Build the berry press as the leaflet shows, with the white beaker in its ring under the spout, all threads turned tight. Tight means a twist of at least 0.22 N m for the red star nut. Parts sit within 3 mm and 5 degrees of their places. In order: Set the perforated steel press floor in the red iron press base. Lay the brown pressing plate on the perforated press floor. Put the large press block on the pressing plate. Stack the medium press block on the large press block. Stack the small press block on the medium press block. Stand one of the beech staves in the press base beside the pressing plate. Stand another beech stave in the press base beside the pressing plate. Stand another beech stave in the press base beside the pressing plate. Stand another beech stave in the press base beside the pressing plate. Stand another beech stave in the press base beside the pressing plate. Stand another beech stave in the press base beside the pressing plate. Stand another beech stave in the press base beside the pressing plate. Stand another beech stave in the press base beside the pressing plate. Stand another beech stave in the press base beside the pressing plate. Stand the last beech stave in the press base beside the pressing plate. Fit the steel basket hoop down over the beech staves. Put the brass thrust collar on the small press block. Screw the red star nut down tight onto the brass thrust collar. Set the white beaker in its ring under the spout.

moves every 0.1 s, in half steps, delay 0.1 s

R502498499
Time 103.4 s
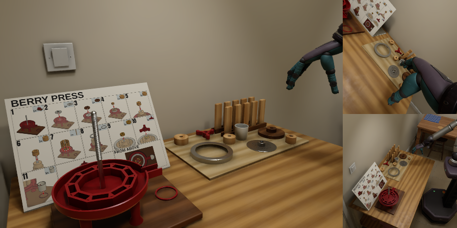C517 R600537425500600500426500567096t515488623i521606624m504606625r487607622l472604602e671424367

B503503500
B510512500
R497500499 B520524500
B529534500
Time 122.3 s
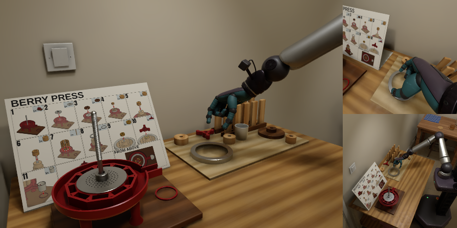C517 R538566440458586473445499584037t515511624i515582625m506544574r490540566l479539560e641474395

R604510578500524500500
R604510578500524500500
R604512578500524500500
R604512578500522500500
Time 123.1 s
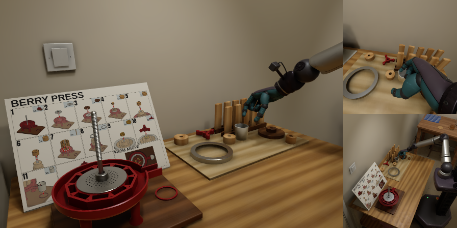C517 R575571469451586485471500596037t515511624i515582625m506544574r490540566l479539560e659485390

R603520576501526497500e522534499
R600524573500526500500e516532501
R595526569500526500500e511534506
R580526560500522500500e506530508
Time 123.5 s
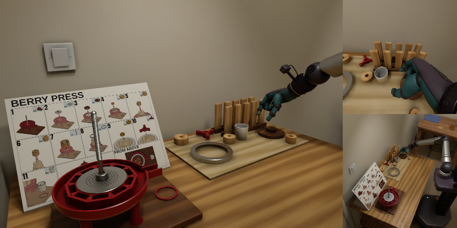C517 R593575483450586493486500599037t515511624i515582625m506544574r490540566l479539560e662491390

R564526548500518500500
R543524531502512499500
R525524517
R512514508
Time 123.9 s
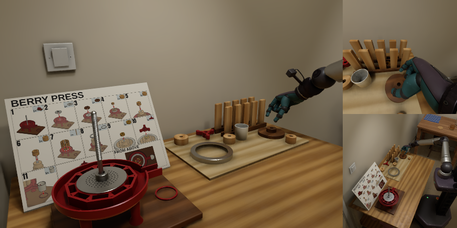C517 R602580490450586497494500600037t515511624i515582625m506544574r490540566l479539560e663496392

R505506502
R502500499500500500500
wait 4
R498498496
R496496495
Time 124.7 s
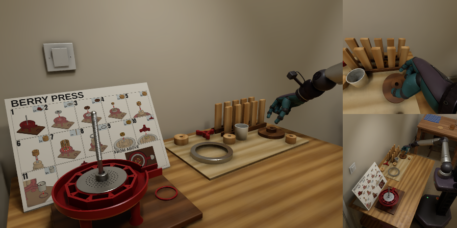C517 R603581490450586497494500600037t515511624i515582625m506544574r490540566l479539560e663497392

hold
hold
hold
R499510498
R499524498
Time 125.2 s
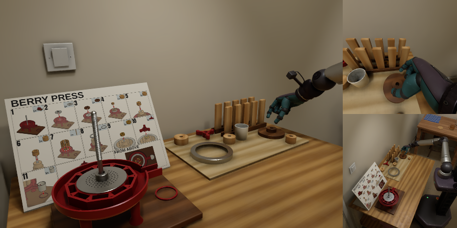C517 R602581490450586497494500600037t515511624i515582625m506544574r490540566l479539560e663497392

R501542497
R501550497
R501548497
R499536498
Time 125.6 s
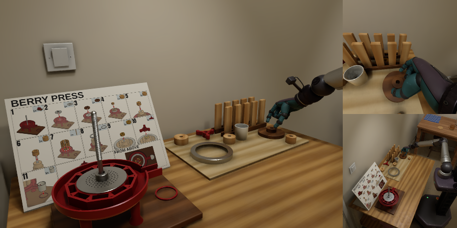C517 R602588490450586497494500600037t515511624i515582625m506544574r490540566l479539560e663503394

R499520498
hold
hold
hold
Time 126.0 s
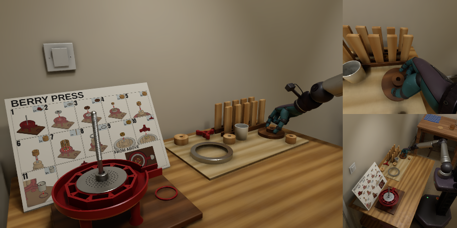C517 R602592490450586497494500600037t515511624i515582625m506544574r490540566l479539560e663505394

Rt500505500i500495500
hold
Ri500495500
Rt500504500i500495500
Rt500504500i500495500
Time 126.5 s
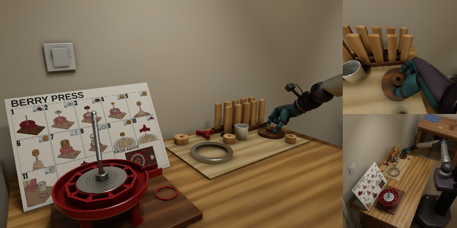C517 R602592490450586497494500600030t515515625i515577625m506544574r490540566l479539560e663504394

Ri500495500
Rt500504500i500495500
Rt500504500i500495500
Rt500505500i500495500
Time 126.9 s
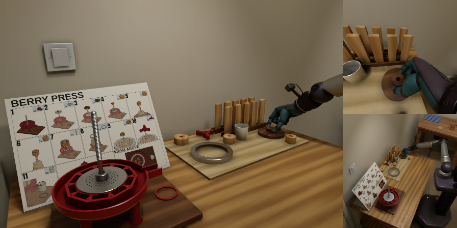C517 R602592490450586497494500600023t516519625i515570625m507544574r490540566l479539560e663504394

Rt499500500i500495500
Rt500505499i501496499l500500499
Rt500512497i501490497m500500497r500500498l500500498
R500500496t501519496i502484495r500500497l501500497
Rm500500497
R501496497t501518496i502483495m500500497r500500497l501501497
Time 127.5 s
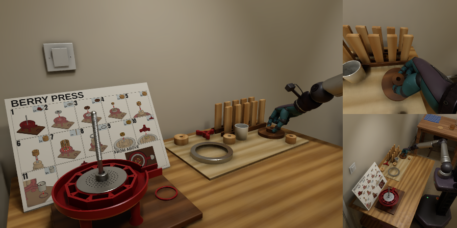C517 R602592490450586497494500600020t515521624i515569625m507544571r490540564l479539557e663504394

R499484498m500500497r500500497
R498466496m500500497l500500498
R485440487500498500500m500500497r500500497l500500498
R470422474500494500500
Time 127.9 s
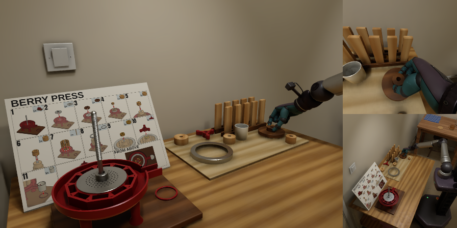C517 R602589490450586497494500600020t515521624i515568625m507544568r490540561l479540555e663500393

R450412457500488500500m500500497r500501497l500501498
R434414442500482500500
R423420432500480500500m500500497r500501498l500501498e492436477
R416426428500478500500e490442478
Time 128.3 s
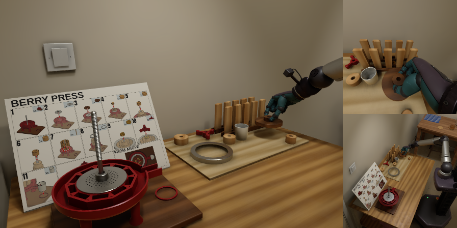C517 R591572481450587493485500599020t515521624i515568625m507544565r490541558l478541553e661487390

R413432426500478500500e485444481
R410436423498478501500m500501499r499501499l500501499e480448485
R407442422498478501500e476450487
R407444422498478501500e474452488
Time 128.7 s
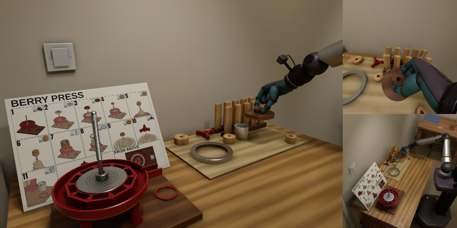C517 R577562469452587487474500597020t515521624i515568625m507544563r490541557l478542551e658477386

R407446422500478500500r500502499e471454489
R406448420500480500500e468456488
R405450418500480500500e465458490
R405450418500480500500e463460491
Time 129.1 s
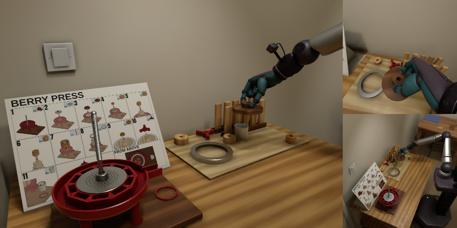C517 R561553455454587481462500592020t515521624i515568625m507545563r490543556l478542551e652469384

R405452418500478500500e460462494
R403454419500478500500
R403456419500478500500
R404456416498480501500
